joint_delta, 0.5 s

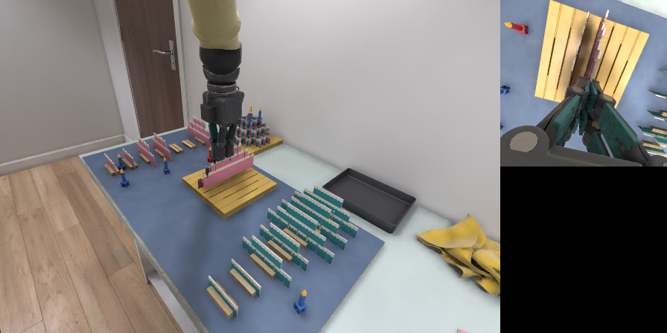R joints 147 -5 9 101 -2 -45 44, 748 -104 927, 1 -1 -100, -53 -84 0, 1. Torso joints 505. Camera 232 -288 1229, 83 18 -53, 25 -97 6

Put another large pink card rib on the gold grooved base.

R496500500505498509496499
